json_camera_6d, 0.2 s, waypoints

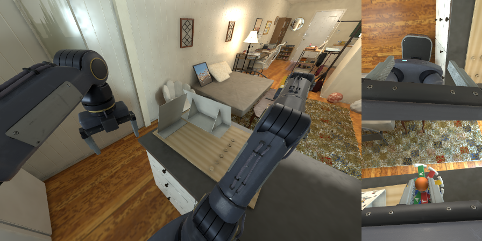R 569 -84 664, 45 32 83, 71 44 -55, 26. L -203 65 390, 0 78 62, 80 -37 47, 110. Base. Camera 701, 0 -78 -62
{"right": {"position": [0.569, -0.084, 0.664], "rotation": [0.541, -0.840, 0.025, 0.708, 0.440, -0.553], "gripper": 0.026}, "left": {"position": [-0.203, 0.065, 0.390], "rotation": [-0.603, -0.495, 0.626, 0.798, -0.374, 0.472], "gripper": 0.110}, "base": [0.000, 0.000, 0.000]}

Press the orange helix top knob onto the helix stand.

{"right": {"position": [0.569, -0.081, 0.667], "rotation": [0.541, -0.841, 0.025, 0.708, 0.440, -0.553], "gripper": 0.000}, "left": {"position": [-0.203, 0.065, 0.390], "rotation": [-0.603, -0.495, 0.626, 0.798, -0.375, 0.472], "gripper": 0.110}, "base": [0.000, 0.000, 0.000]}
